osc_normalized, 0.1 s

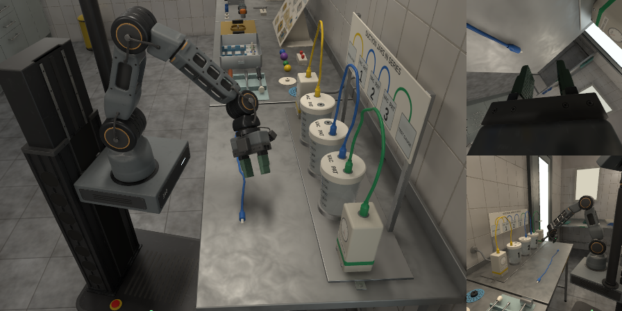R 484 -64 134, 33 -58 -75, 88 -9 46, 42. Base. Camera 641 -838 795, -22 76 -61, 97 24 -5

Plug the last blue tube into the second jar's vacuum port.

[-0.037, -0.031, -0.033, -0.061, 0.076, 0.049, 0.10, 0.000, 0.000, 0.000]
